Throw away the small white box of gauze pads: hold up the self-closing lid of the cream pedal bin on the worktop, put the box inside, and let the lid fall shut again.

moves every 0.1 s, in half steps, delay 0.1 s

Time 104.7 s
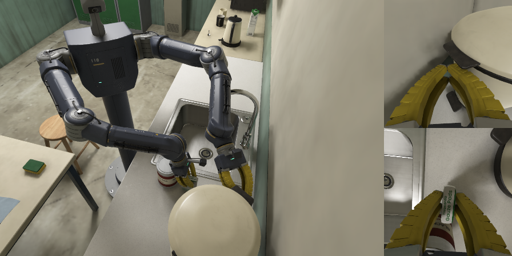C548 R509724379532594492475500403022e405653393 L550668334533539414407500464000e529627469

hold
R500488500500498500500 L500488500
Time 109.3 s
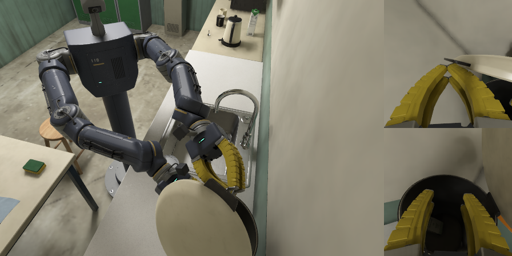C548 R517651312574531440437500422062e400646390 L527601305537501407429565472000e486619443

hold
R496490505500496500500e486490491
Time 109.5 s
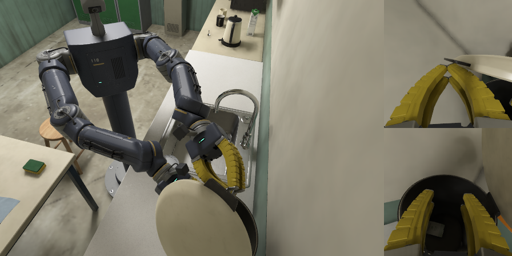C548 R517651312574531440437500422062e400646390 L527601305537501407429565472000e486619443

R490476514499492497500
R477462526496484492500
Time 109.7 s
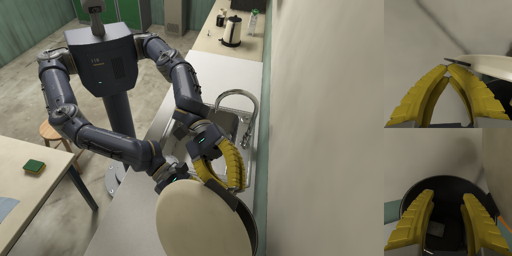C548 R517649313576530442439500420062e397645388 L527601305537501407429565472000e486619443

R462456541495476488500
R441458555493474483500
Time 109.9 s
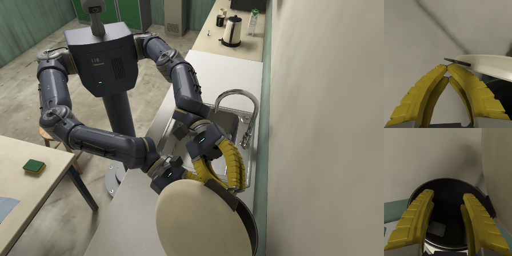C548 R513644318581526448446501416062e388645384 L527601305537501407429565472000e486619443

R427460566489476480500
R423452566489484480500 L501494504
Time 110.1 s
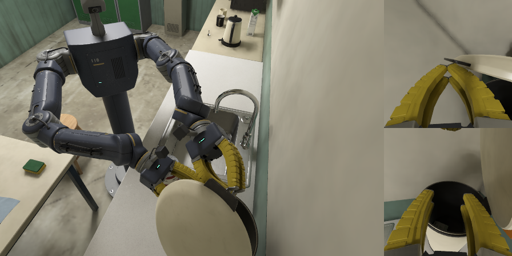C548 R507641323586520453451501413062e381647381 L527601305537501407429565472000e486619443

R428434564489494480500 L503484511
R440430551490502484500 L502470526
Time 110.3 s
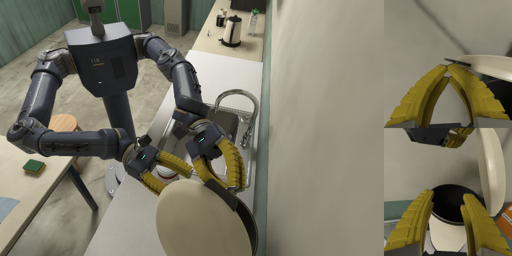C548 R497633331589510455455501411062e364653376 L527600306537501407429565472000e488617444

R451436531493508489500 L500464540
R464450514496510492500 L495468557
